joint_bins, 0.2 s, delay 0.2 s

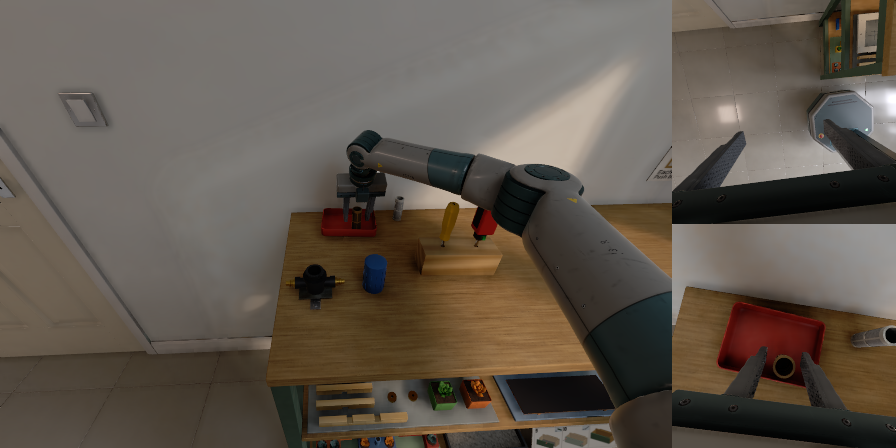R joints 91 21 -91 69 -105 77 -128, 825 -143 52, 34 -2 -94, -5 -100 0, 55. L joints 19 120 2 121 126 -94 28, 342 478 287, 0 0 -100, 0 -100 0, 128. Torso joints 629. Base. Head -6 36. Camera 142 -7 521, 81 -9 -58, -10 -99 0

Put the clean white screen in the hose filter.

130 128 129 128 130 130 127 120 128 128 128 128 128 128 128 255 128 128 128 128 128 128
